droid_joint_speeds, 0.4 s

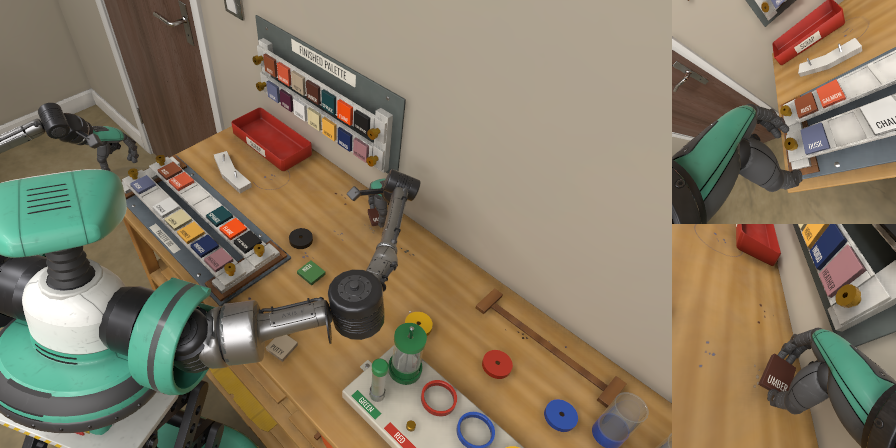R joints 117 66 -106 72 114 -55 -30, 635 -406 44, 0 1 -100, 87 49 1, 46, tips 15 16 124, 24 77 125, 6 77 125, -10 42 56, -22 42 51. L joints 124 76 -97 118 84 -67 30, 523 260 113, -1 0 -100, -97 26 1, 58, tips 15 -10 125, 24 -84 126, 6 -83 125, -10 -40 66, -22 -39 59. Torso joints 160. Base. Camera -307 -627 1042, 64 23 -73, 33 -94 -1

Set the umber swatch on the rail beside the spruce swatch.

[0.50, 0.21, -0.23, 0.94, -0.72, -0.03, 1.38, 0.68, 0.000, 0.005, -0.001, 0.000, -0.003, -0.001, 0.001, -0.005, -0.002, 0.000, 0.000, 0.000, 0.000, 0.000, 0.000, 0.00, -0.01, 0.00, 0.00, 0.00, 0.00, 0.00, 0.39, 0.000, 0.000, 0.000, 0.000, 0.000, 0.000, 0.000, 0.000, 0.000, 0.000, 0.000, 0.000, 0.000, 0.000, 0.000, 0.001, 0.000, 0.000, 0.000]
